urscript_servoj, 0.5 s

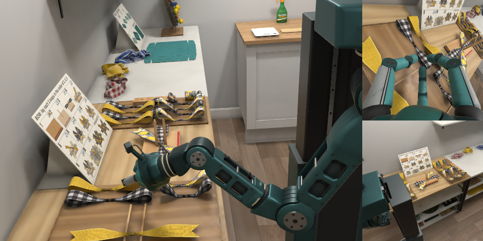R joints 104 20 109 8 -63 108, -118 -543 1008, -65 -53 -55, -61 79 -3, 24, tips 0 -20 152, 18 10 153, -18 10 153. Torso joints 669. Base. Camera 865 -369 1633, -90 -4 -42, -1 100 -7
servoj([1.8148, 0.3537, 1.8972, 0.1349, -1.0986, 1.8776])
rq_move(214)
set_thumb([0.000, -0.020, 0.152])
set_index([0.018, 0.010, 0.153])
set_middle([-0.018, 0.010, 0.153])
set_torso([0.669])
set_base([0.000, 0.000, 0.0000])

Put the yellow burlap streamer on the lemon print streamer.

servoj([1.8609, 0.3444, 1.8778, 0.2882, -1.0428, 2.5591])
set_thumb([0.000, -0.021, 0.152])
set_index([0.017, 0.010, 0.153])
set_middle([-0.017, 0.010, 0.153])
set_base([0.000, 0.000, -0.0002])
